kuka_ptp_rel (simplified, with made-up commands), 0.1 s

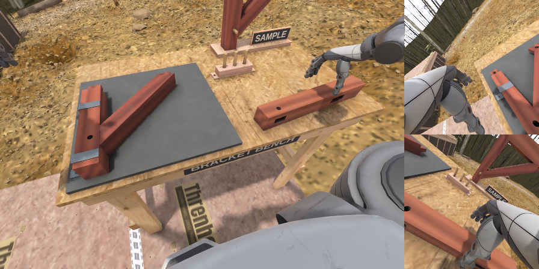R joints 85 127 -102 124 86 -36 21, 435 -609 113, -1 0 -100, 100 -3 -1, 96, tips 10 -5 134, 25 107 135, 6 107 135, -11 108 131. L joints 71 67 -40 125 69 -97 68, 611 234 257, 0 0 -100, -100 0 0, 104, tips 9 10 133, 25 -112 135, 7 -113 135, -11 -113 131. Torso joints 678. Base. Head -23 52. Camera 123 -31 482, 57 -25 -78, -40 -92 0

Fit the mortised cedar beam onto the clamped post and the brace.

R: PTP_REL {A1 -0.22, A2 -0.16, A3 -0.32, A4 0.01, A5 -0.46, A6 0.49, A7 0.30}
R: GRIP(90.8)
R: SET_thumb({thumb_x 0.7, thumb_y 2.5, thumb_z 0.0})
R: SET_index({index_x 0.1, index_y -3.1, index_z 0.3})
R: SET_middle({middle_x 0.0, middle_y -2.5, middle_z 0.0})
R: SET_ring({ring_x 0.3, ring_y -3.3, ring_z 0.2})
